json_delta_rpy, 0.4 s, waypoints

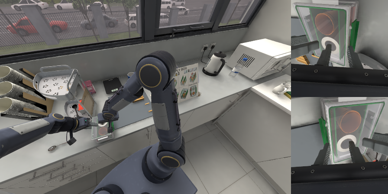R 430 -12 100, 33 24 -91, 20 93 32, 43. L 456 72 100, 11 -45 -88, 37 84 -39, 37. Base. Head -35 49. Camera 36 -45 697, 54 -38 -75, -58 -81 0

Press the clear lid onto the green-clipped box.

{"right": {"position": {"x": 1.2, "y": 3.6, "z": -11.1}, "rotation": {"roll": 0.7, "pitch": -0.5, "yaw": 0.3}, "grip": 0.38}, "left": {"position": {"x": -1.0, "y": -3.8, "z": -12.7}, "rotation": {"roll": -0.6, "pitch": 0.3, "yaw": -0.4}, "grip": 0.32}, "base": {"forward": 0.0, "left": -0.1, "turn_left": 0.0}}
